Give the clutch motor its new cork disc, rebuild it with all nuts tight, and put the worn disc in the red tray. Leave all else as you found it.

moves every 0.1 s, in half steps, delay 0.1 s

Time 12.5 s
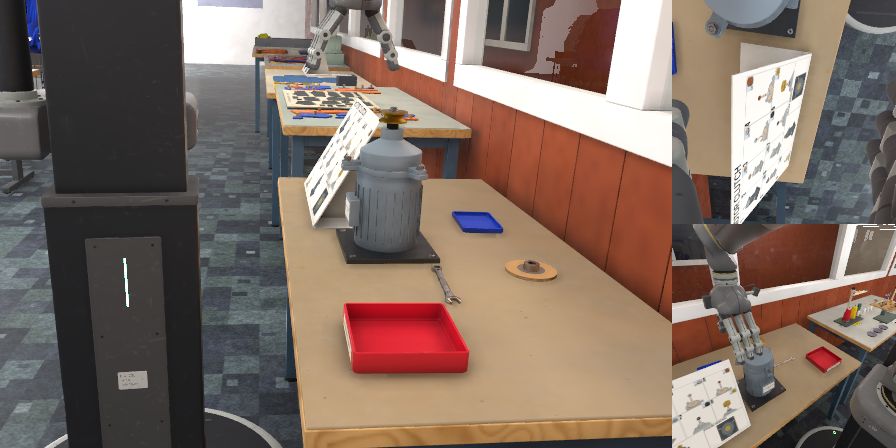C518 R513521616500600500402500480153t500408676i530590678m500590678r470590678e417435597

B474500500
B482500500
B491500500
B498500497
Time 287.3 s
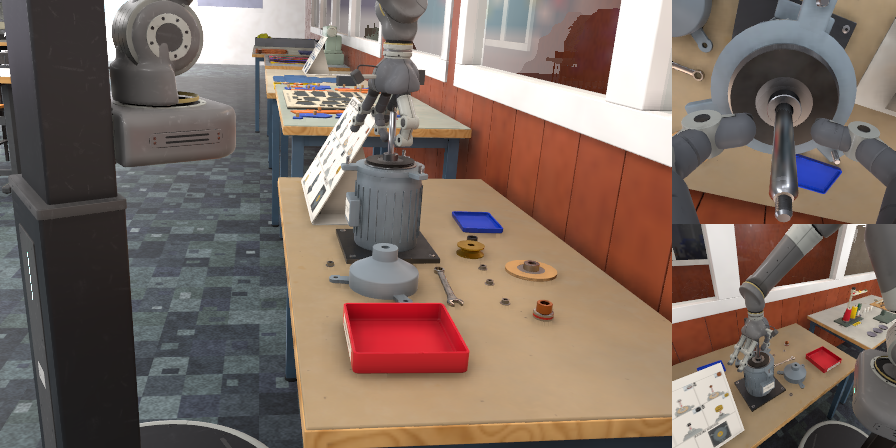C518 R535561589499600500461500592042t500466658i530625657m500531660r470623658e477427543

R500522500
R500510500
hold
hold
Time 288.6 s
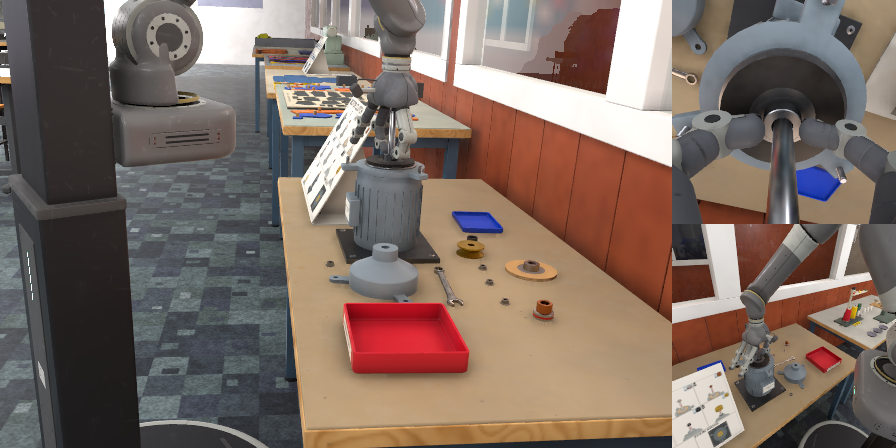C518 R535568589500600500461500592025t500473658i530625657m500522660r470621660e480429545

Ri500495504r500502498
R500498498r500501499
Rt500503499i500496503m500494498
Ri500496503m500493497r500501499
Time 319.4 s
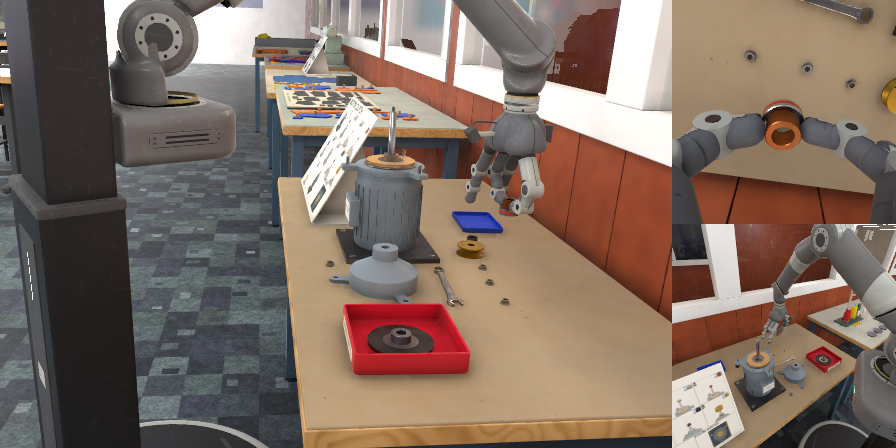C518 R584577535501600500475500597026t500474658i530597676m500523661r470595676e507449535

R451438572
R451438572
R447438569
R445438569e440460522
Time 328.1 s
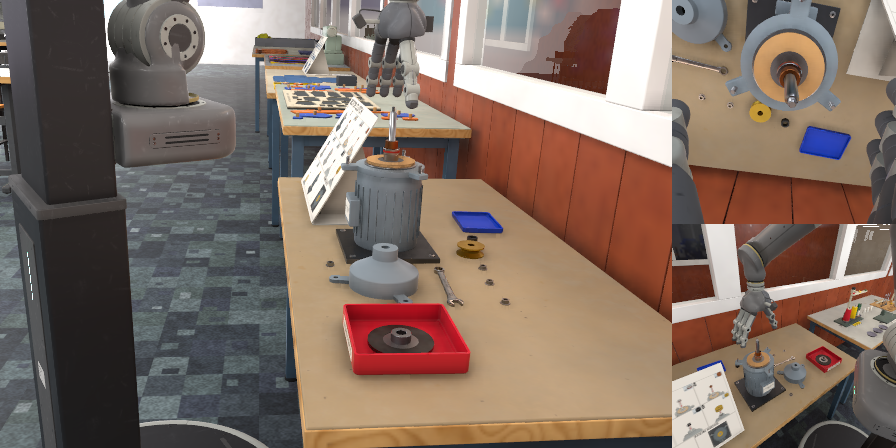C518 R537535586500600500478500598153t500408676i530590678m500589678r470591678e461419542

R542524438500548500500t500503501i500498501m500500501r500498501
R539528429500554500500e518506506
R531530427500556500500e514506505
R519530425500558498500t500501500r500499500
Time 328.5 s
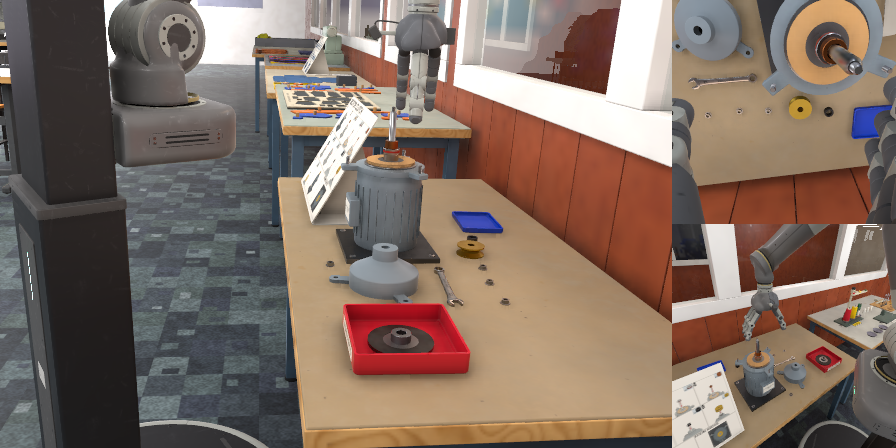C518 R545540572500600500515500599153t500411678i530588679m500589679r470589679e465421543

R505530424500560498500m500499500
R491532427500560500500
R478538432500558500500
R468544437498558500500t500499498i500499499m500499499r500499499
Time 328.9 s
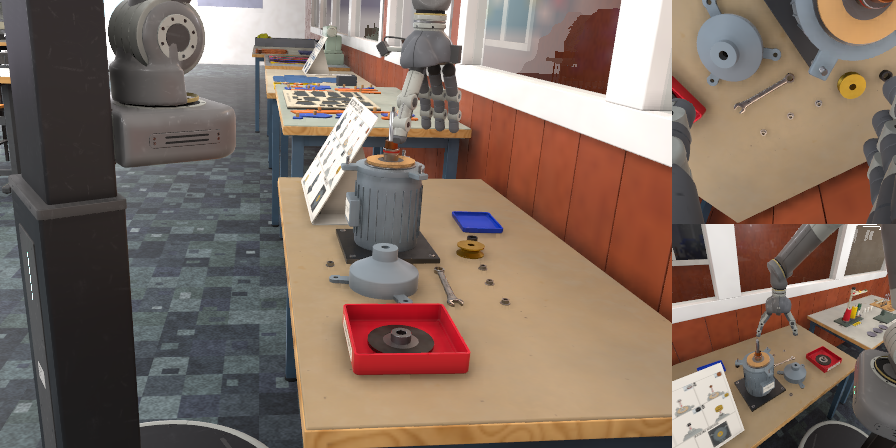C518 R545548556500600501558500581153t500412678i530588679m500588679r470588679e466421542

R457550442498558500500t500498499i500501499m500501499r500501499
R453560449500554500500t500501500i500501500m500500499r500499500
R452570457500550500500t500499500i500501500m500501500r500501500
R457580464498536500500t500503501i500498501m500499501r500498501
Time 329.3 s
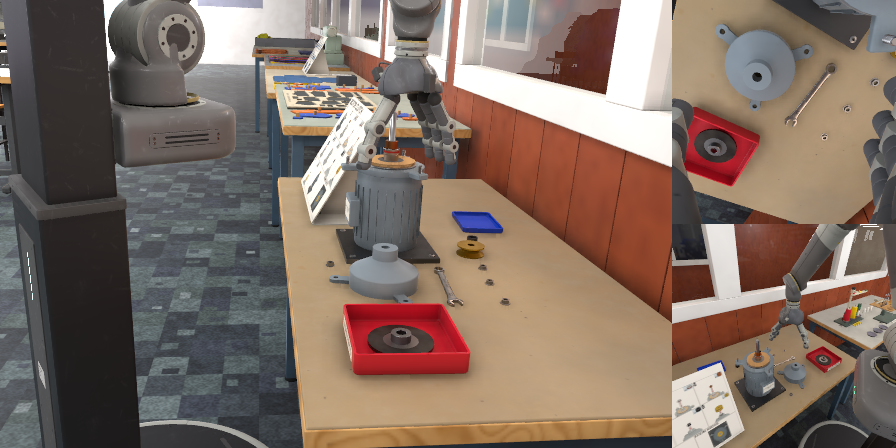C518 R537558545500600500585500553153t500411677i530588679m500588679r470588678e466421541

R464588475t500499500i500501500m500501500r500501500
R477592486500502500500t500502500i500499500m500498500r500499500
R491594493t500502500i500501500r500499500
R496584498i500499500
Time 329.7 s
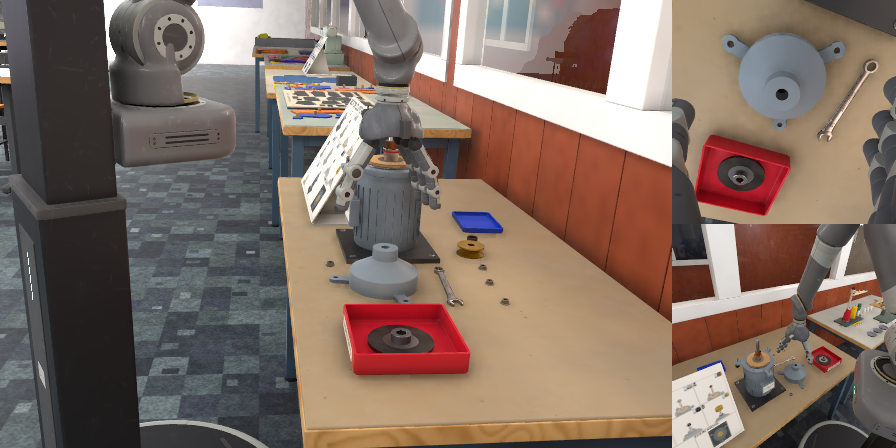C518 R530577539500600500592500538152t500412677i530588679m500588679r470587679e475426545

R500568500r500499500e553538509
R500544500t500498499i500502499m500501499r500502499
Rt500501500i500501500m500499500r500499500
Rt500497498i500499499m500501499r500501499
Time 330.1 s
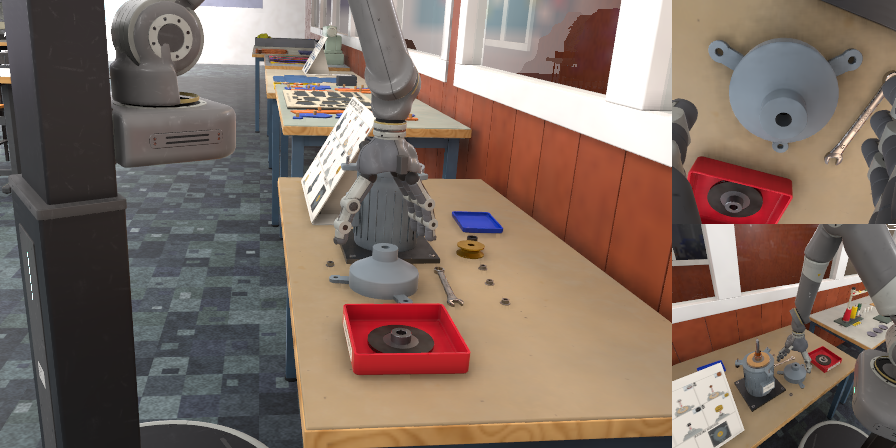C518 R529593539500600500592500538149t500414677i530588679m500586679r470586679e487435547

Rt500498499
Rt500497499
R502512496
R505528488500502500500
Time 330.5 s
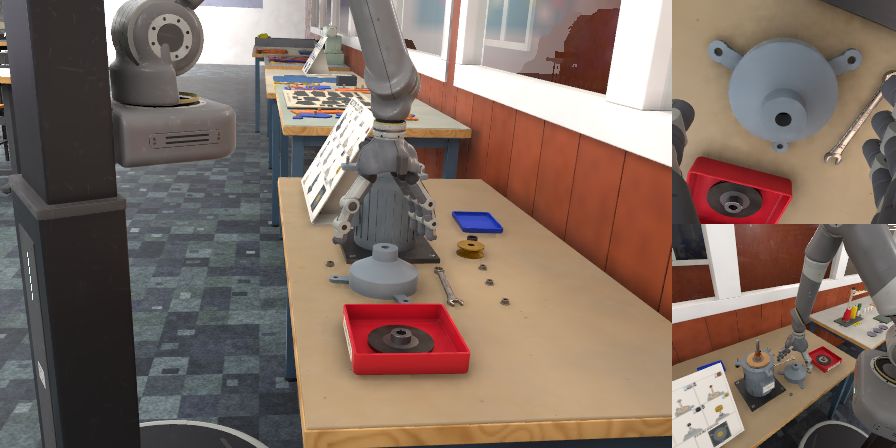C518 R529593538500600500592500539152t500412676i530586678m500587678r470587678e488435547

R507544485
R507556485
R505556488
R503546494
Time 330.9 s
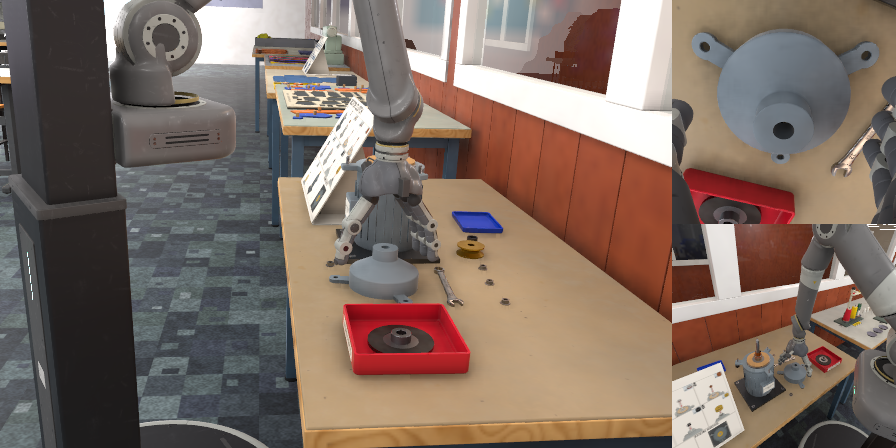C518 R531604535500600500593501538153t500411676i530587678m500587678r470587678e496441544

R500534500
R500526502
R500518500
hold
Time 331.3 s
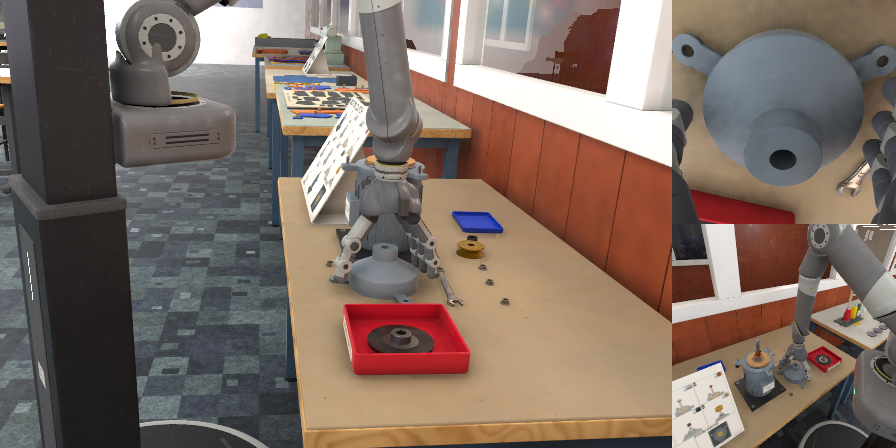C518 R531612535500600500593500538153t500411676i530587678m500587678r470587678e503447542

hold
hold
R500500500500502500500t500509500i500492500m500491500r500491500
Rt500512500i500488500m500487500r500488500
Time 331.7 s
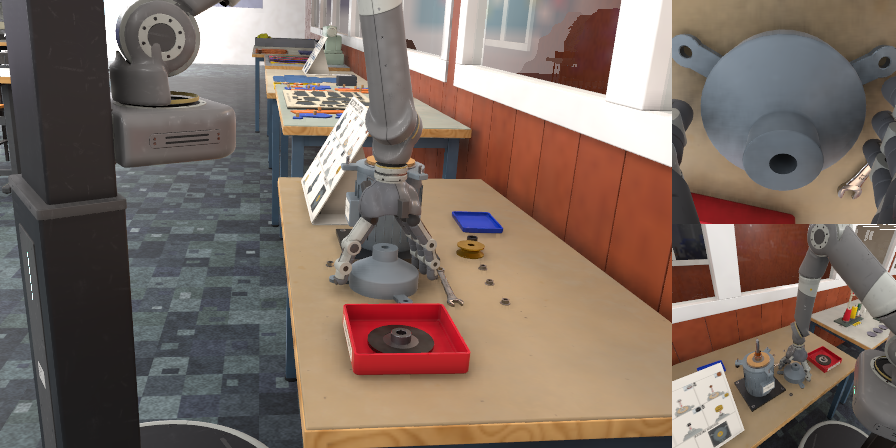C518 R531612535500600500593500538153t500411676i530587678m500587678r470587678e504448541

Rt500511500i500488500m500488500r500488500
Rt500508500i500489500m500488500r500489500
Rt500506500i500489500m500488500r500488500
Rt500495500i500501500m500499500r500501500
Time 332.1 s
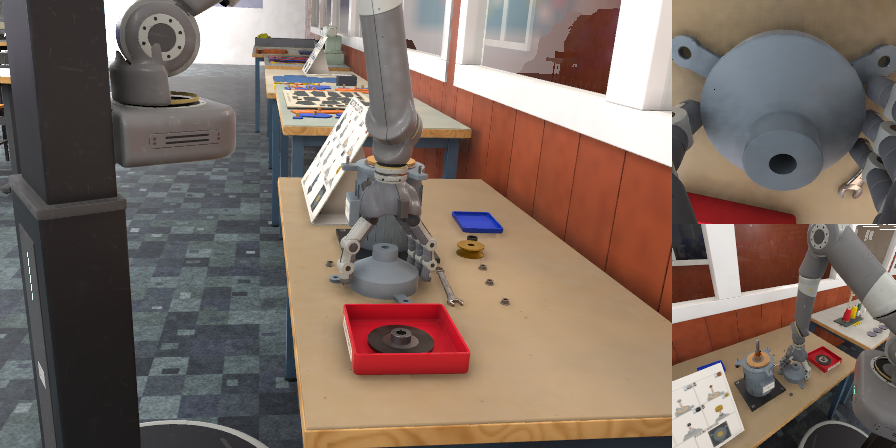C518 R531612535500600500593500537127t500423676i530571678m500573678r470571678e504448541

Rt500505503i500499501m500495502r500499501
Rt500518504i500494501m500490502r500495501
Rt500528504i500487502m500484502r500487502
Rt500525503i500489501r500489501
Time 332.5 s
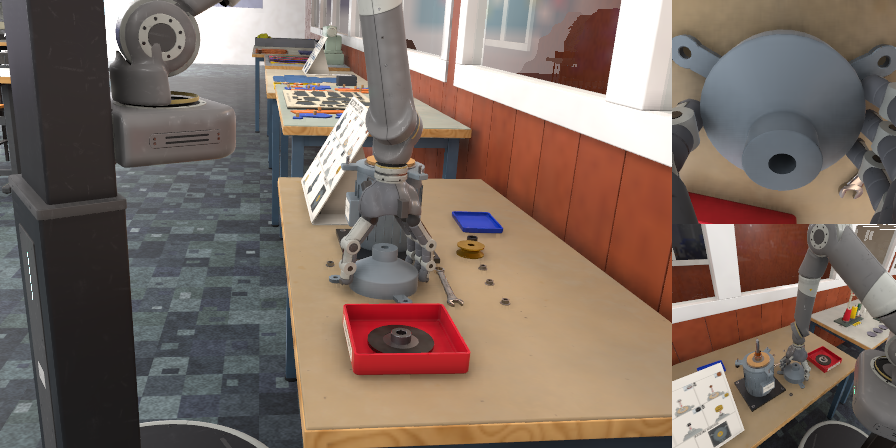C518 R531612535500600500593500537126t500424678i530568679m500573678r470567679e504448542

Rt500528501i500485500m500477501r500486500
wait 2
Ri500487500
hold
R500496500
R500488500
R500476500
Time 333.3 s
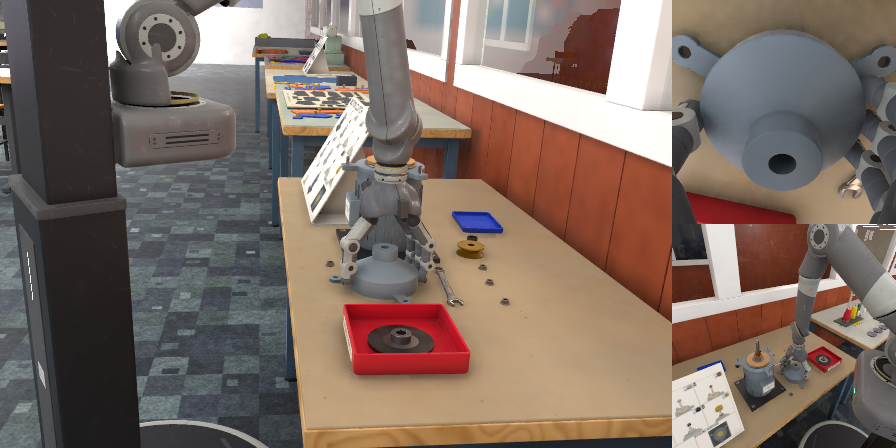C518 R531612535500600500593500537125t500424677i530566679m500572678r470565679e504448542

R500462500
R500442500500498500500
R500422500500496500500
R498410500500494500500
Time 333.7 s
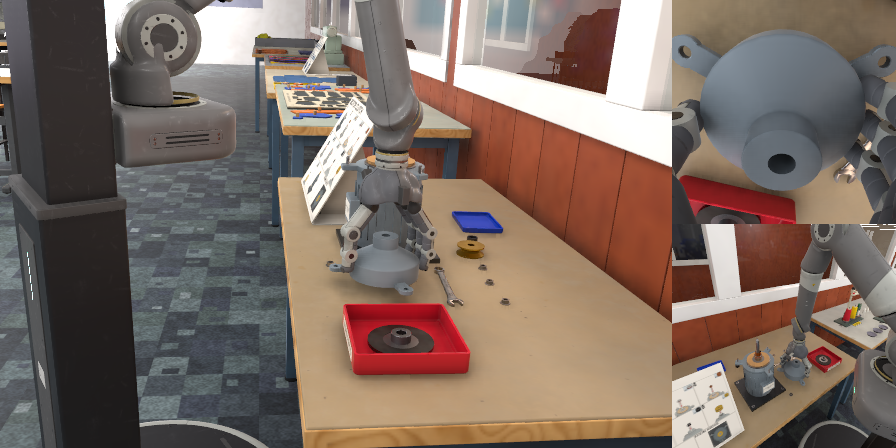C518 R531604535500600500593500537125t500424677i530566679m500572678r470565679e498442543

R500404500500494500500
R500402500500494500500e421450505
R500402500500494502500e424452499
R500402502500494502500e427456485
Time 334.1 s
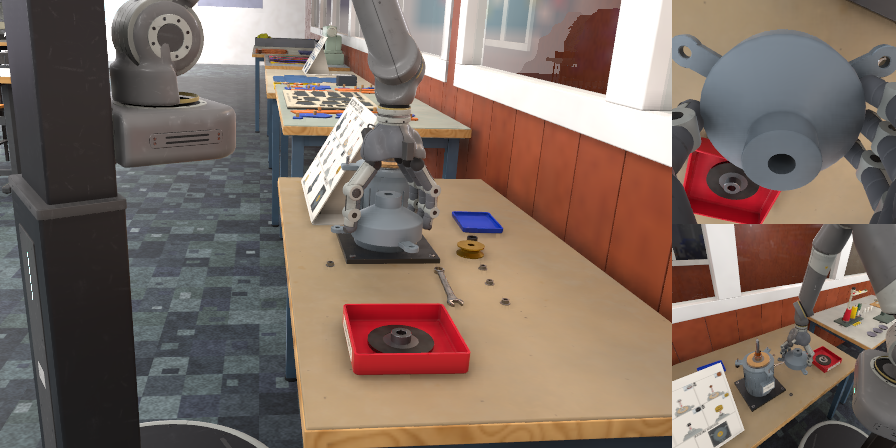C518 R531583535501600501591499542125t500424677i530566679m500572678r470565679e481429543

R502402502498494500500e426460475
R501402508498494500500
R502402518500494502500
R505408529500492502500
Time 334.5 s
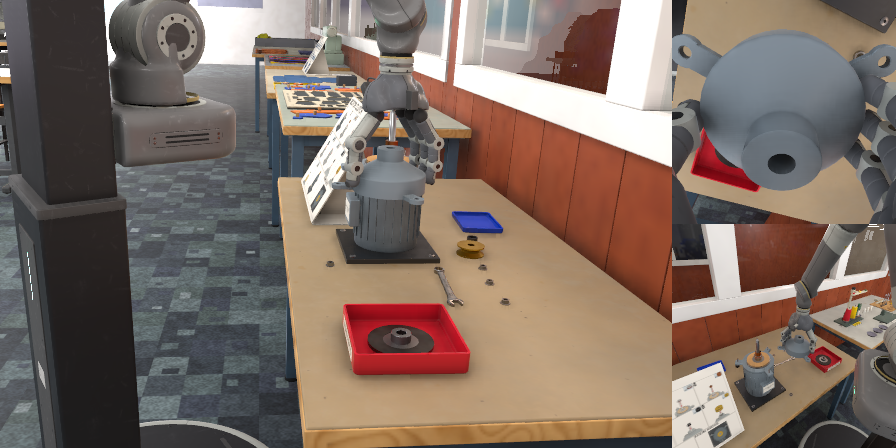C518 R530565536501600500589499545125t500424677i530566679m500572678r470565679e464419538

R506414543498492500500
R507420557498494500500
R508428567500494502500
R509440575500492502500
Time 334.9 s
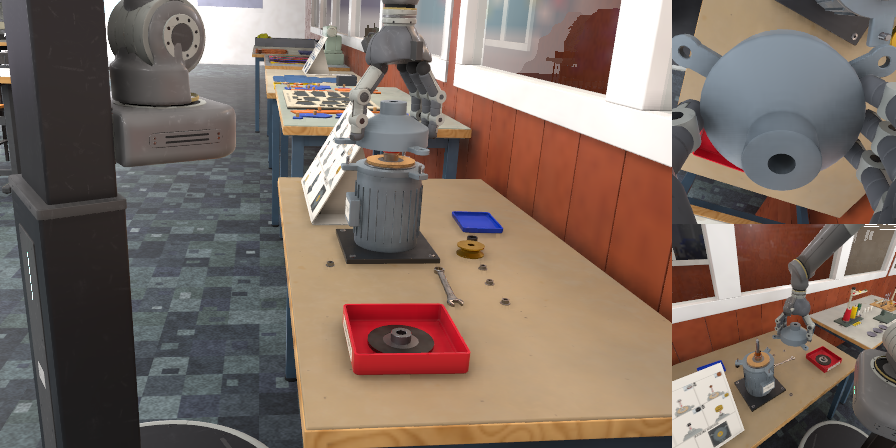C518 R531543545501600500586499550125t500424677i530566679m500572678r470565679e453414531

R508448583500492500500
R506454587500494500500
R506458587500494500500
R508462589500494500500
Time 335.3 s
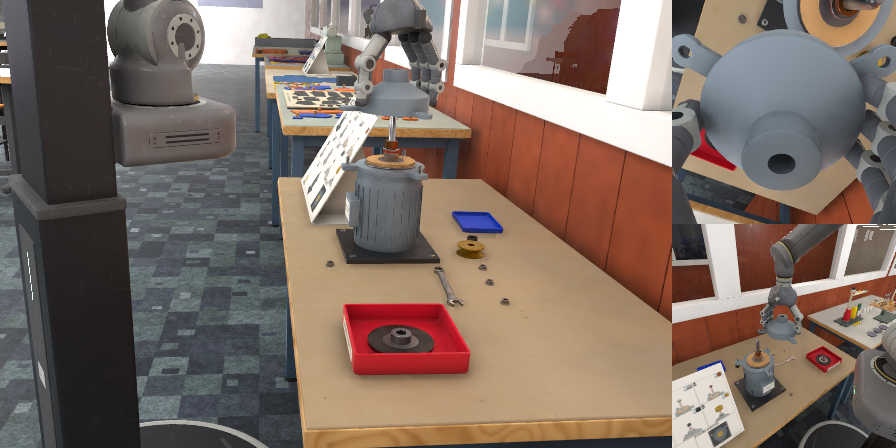C518 R533531563500600500584500555125t500424677i530566679m500572678r470565679e451414533

R508470587502494500500
R507484577
R506500563500496500500
R504518543
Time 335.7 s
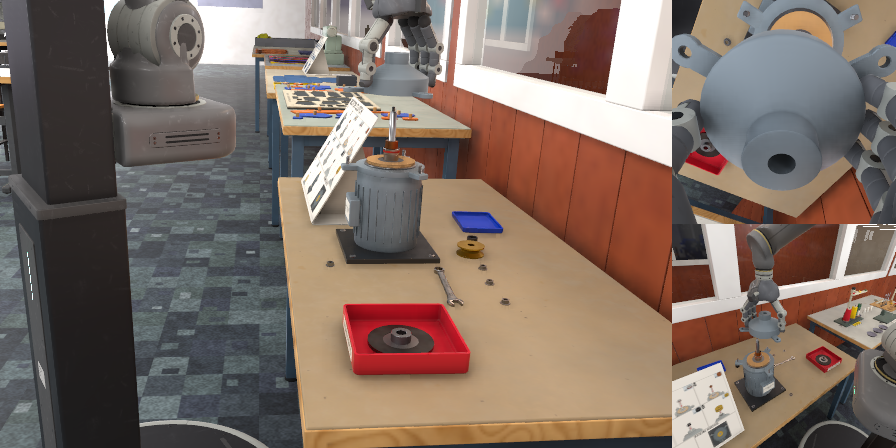C518 R534525582500600500581500558125t500424677i530566679m500572678r470565679e453417541

R502532526502498500500
R499528512502498500500
R500512502
hold
